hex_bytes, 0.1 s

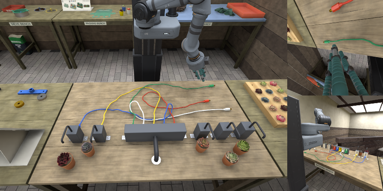R 390 622 762, 50 86 14, -68 49 -54, 28. Base. Camera 719, 0 72 69, 100 0 0

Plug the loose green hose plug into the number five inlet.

8247BB81082282C90BC73800800800
